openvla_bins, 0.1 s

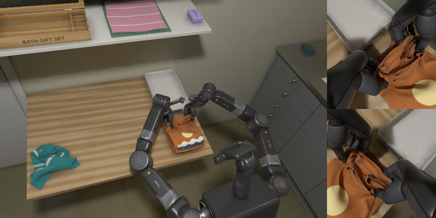R 149 66 1481, -4 95 32, -62 -28 74, 10, tips 15 34 124, 21 59 125, 4 60 125, -13 59 122, -28 61 109. L 48 90 1451, 25 88 40, 4 41 -91, 11, tips 14 -33 125, 21 -59 125, 4 -60 125, -13 -59 122, -28 -60 109. Base. Camera 1244, 9 -63 -77

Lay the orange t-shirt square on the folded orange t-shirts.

128 127 129 130 128 128 49 128 125 128 127 130 128 128 129 128 128 130 128 128 130 128 127 127 129 129 127 129 46 128 131 127 128 125 128 128 126 128 128 126 128 128 125 128 128 128 128
